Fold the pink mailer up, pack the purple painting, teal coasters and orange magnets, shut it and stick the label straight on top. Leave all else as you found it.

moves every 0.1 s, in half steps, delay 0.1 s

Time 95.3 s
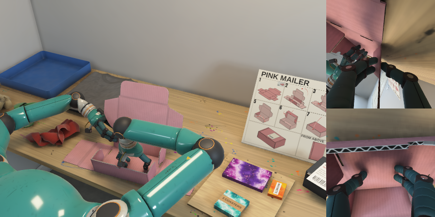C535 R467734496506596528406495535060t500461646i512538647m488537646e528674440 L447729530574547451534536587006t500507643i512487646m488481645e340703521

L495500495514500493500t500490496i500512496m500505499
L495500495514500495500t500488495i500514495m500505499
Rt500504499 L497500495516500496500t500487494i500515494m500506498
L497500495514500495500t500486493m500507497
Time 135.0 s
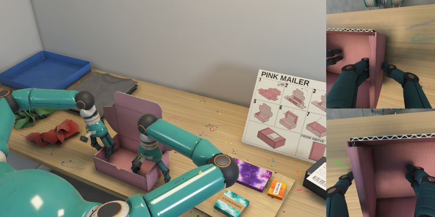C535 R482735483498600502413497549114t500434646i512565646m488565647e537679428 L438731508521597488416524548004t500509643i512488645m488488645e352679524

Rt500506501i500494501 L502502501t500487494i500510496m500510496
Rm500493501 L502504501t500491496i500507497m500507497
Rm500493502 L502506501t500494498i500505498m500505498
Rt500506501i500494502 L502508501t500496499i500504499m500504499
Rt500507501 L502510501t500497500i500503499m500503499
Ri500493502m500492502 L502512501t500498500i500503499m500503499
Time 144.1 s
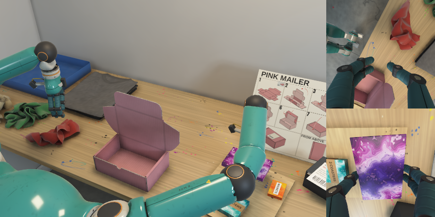C535 R567718481500600500554500584094t500443646i512555647m488555647e543672410 L401686518500600500500500600029t500523645i512477647m488477647e333658514

R412472481498498499500
R398484479
R394488480500498500500
R390488479
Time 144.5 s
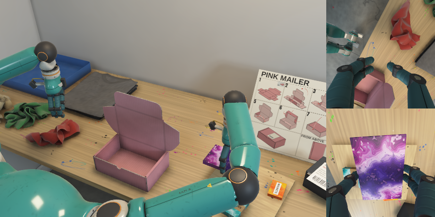C535 R545712476501600500553500585094t500443646i512555647m488555647e544667402 L401686518500600500500500600029t500523645i512477647m488477647e333658514

R390488477
R390490479499498502500
R390490479e497488503
R390490479499498502500e495486511
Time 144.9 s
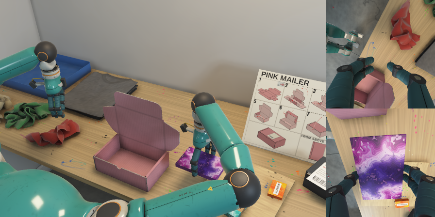C535 R525710472501600500552500585094t500443646i512555647m488555647e544666400 L401686518500600500500500600029t500523645i512477647m488477647e333658514

R389490481e492484521
R394492487499498502500
R398492496
R406496519
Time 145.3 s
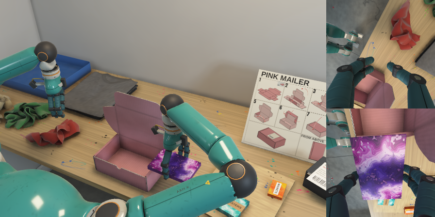C535 R501708468500600500551500586094t500443646i512555647m488555647e542663405 L401686518500600500500500600029t500523645i512477647m488477647e333658514

R415500540
R422502554499498502500e465492586
R426504561e457490586
R426502563
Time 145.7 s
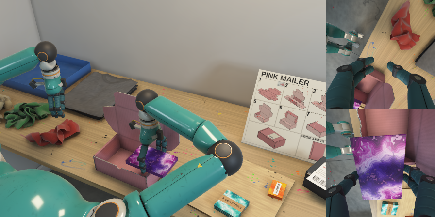C535 R483708477500600499550501586094t500443646i512555647m488555647e537661421 L401686518500600500500500600029t500523645i512477647m488477647e333658514

R426504563
R427504564
R433502559502498501500
R457502536
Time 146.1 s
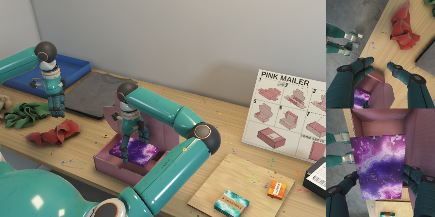C535 R467709490500600499550501586094t500443646i512555647m488555647e525660440 L401686518500600500500500600029t500523645i512477647m488477647e333657514

hold
R500500500
hold
R502502501
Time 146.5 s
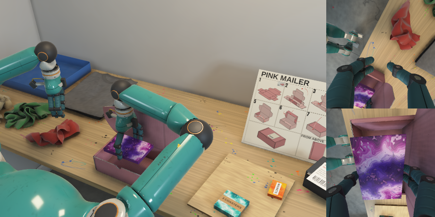C535 R463709493500600500550500587094t500443646i512555647m488555647e520661445 L401686518500600500500500600029t500523645i512477647m488477647e333657514

R510522501
R518542503500502500500
R516552502e514520493
R510550501
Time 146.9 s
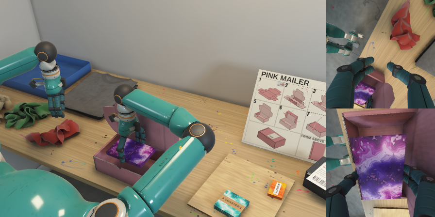C535 R466717494500600500551500586094t500443646i512555647m488555647e522664444 L401686518500600500500500600029t500523645i512477647m488477647e333658514

R502548499
R500548500
R498548499
R500544500
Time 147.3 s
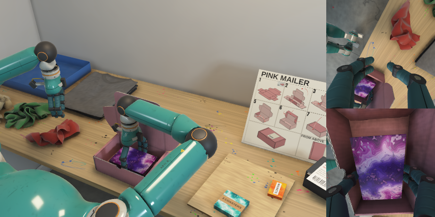C535 R466727494500600500550500586094t500443646i512555647m488555647e524669444 L401686518500600500500500600029t500523645i512477647m488477647e333658514

R500536500
R500526500
R500518500
R500514500
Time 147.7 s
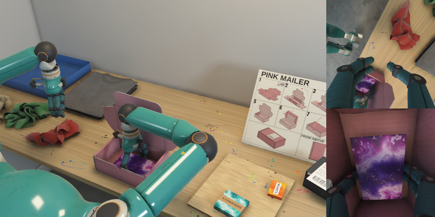C535 R466734494500600500550500586094t500443646i512555647m488555647e524673445 L401686518500600500500500600029t500523645i512477647m488477647e333658514

R500508500
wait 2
Rt500494500i500506500m500506500
Ri500507500m500507500
Ri500508499m500508499
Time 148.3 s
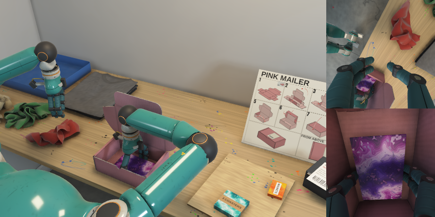C535 R466735494500600500550500586095t500443646i512555647m488555647e524673445 L401686518500600500500500600029t500523645i512477647m488477647e333658514

Rt500493499i500507499m500507499
Rt500493499m500501500
R500502500i500501499m500497500
hold
